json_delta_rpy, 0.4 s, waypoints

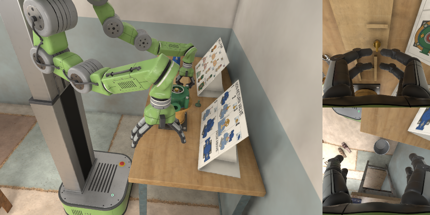R 445 -360 308, 0 -1 -100, 96 28 0, 126, tips 18 -82 142, 18 82 142, -18 82 142, -18 -82 142. L 545 377 52, 0 -7 -100, 100 0 0, 15, tips 19 15 131, 18 -16 130, -18 -16 130, -18 15 131. Base. Camera 483 -854 836, -5 78 -62, 99 11 5

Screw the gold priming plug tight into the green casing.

{"right": {"position": {"x": 0.1, "y": -0.3, "z": -0.2}, "rotation": {"roll": 0.0, "pitch": -0.1, "yaw": -0.5}, "thumb": {"thumb_x": -0.1, "thumb_y": -1.0, "thumb_z": -0.1}, "index": {"index_x": 0.0, "index_y": -0.2, "index_z": 0.1}, "middle": {"middle_x": 0.0, "middle_y": -0.1, "middle_z": 0.1}, "ring": {"ring_x": 0.0, "ring_y": -0.6, "ring_z": 0.0}}, "left": {"position": {"x": 1.8, "y": 2.2, "z": -26.0}, "rotation": {"roll": 0.0, "pitch": -0.1, "yaw": 0.0}, "grip": 0.11, "thumb": {"thumb_x": 0.0, "thumb_y": -1.5, "thumb_z": 0.0}, "index": {"index_x": 0.0, "index_y": 1.4, "index_z": 0.1}, "middle": {"middle_x": 0.0, "middle_y": 1.5, "middle_z": 0.0}, "ring": {"ring_x": 0.0, "ring_y": -1.4, "ring_z": 0.1}}, "base": {"forward": -0.1, "left": -0.4, "turn_left": 0.0}}
